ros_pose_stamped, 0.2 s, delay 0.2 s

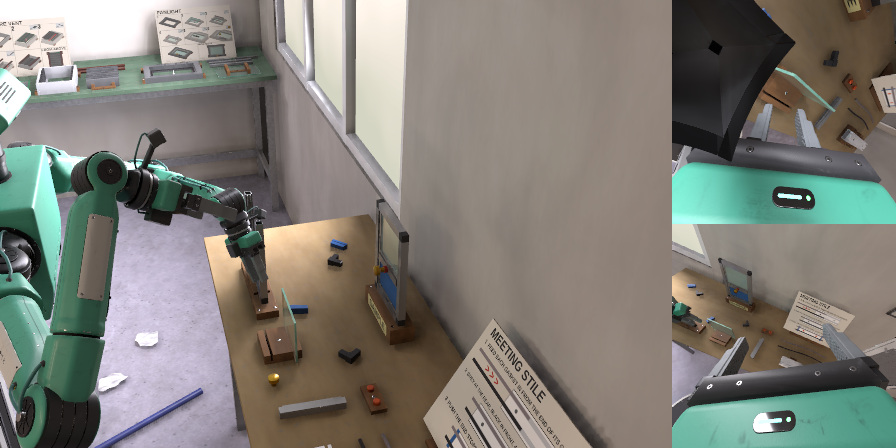R 472 -369 635, 83 17 -54, 41 -84 36, 110. L 607 85 180, 28 -36 -89, 41 -79 45, 34. Base. Camera 390 -1506 1253, 23 84 -50, 96 -27 -1
right_pose: {position: {x: 0.4719, y: -0.3691, z: 0.6347}, orientation: {x: 0.831, y: 0.278, z: 0.478, w: 0.057}}
right_gripper: {position: 0.1100}
left_pose: {position: {x: 0.6072, y: 0.0851, z: 0.1802}, orientation: {x: 0.943, y: 0.239, z: 0.092, w: 0.214}}
left_gripper: {position: 0.0342}
base: {forward: 0.0000, left: 0.0000, turn_left: 0.000}

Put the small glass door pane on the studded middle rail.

right_pose: {position: {x: 0.4719, y: -0.3691, z: 0.6348}, orientation: {x: 0.831, y: 0.278, z: 0.479, w: 0.057}}
left_pose: {position: {x: 0.6361, y: 0.0522, z: 0.1847}, orientation: {x: 0.865, y: 0.471, z: -0.010, w: 0.174}}
base: {forward: 0.0001, left: -0.0001, turn_left: 0.000}
